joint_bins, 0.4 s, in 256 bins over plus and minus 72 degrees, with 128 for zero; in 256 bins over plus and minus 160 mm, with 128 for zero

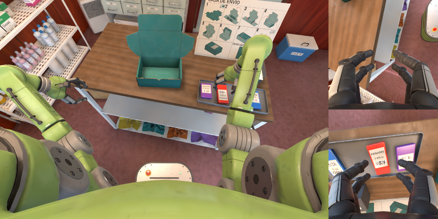R joints 15 -15 82 53 65 -152 -25, 505 -302 82, 12 0 -99, 28 96 3, 65, tips 19 -41 147, 18 41 147, -18 40 147, -18 -41 147. L joints 44 -10 74 51 93 -147 24, 475 403 76, 35 -37 -86, -93 0 -38, 44, tips 19 29 146, 18 -30 147, -18 -30 146, -18 29 146. Torso joints 634. Base. Head 0 63. Camera 96 1 641, 45 0 -89, 0 -100 0

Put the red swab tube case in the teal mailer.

130 132 126 125 130 126 114 133 128 128 128 128 128 128 128 128 128 128 128 128 128 128 128 128 128 128 128 89 128 128 128 128 128 128 128 128 128 128 128 128 128 128 128 128 128 128
